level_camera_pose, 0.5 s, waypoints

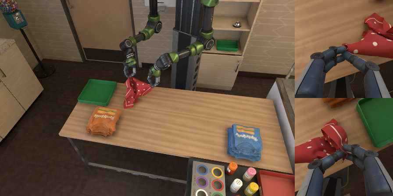R -199 993 1171, -24 93 -29, -83 -4 56, 0, tips 0 -5 140, 12 5 144, -12 7 144. L -20 1007 1072, -19 95 -24, -80 0 60, 0, tips 0 4 141, 12 -4 144, -12 -3 143. Base. Camera 1190, -4 73 68, 100 6 0
R450748543476593471417496556000t500500500i500500500m500500500 L495752518481595476420500560000t500500500i500500500m500500500 B500500500

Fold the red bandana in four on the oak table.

R456740550474591468422500563000t500518489i500483492m500482491 L504741512474591468423500563000t500480488i500517491m500517491
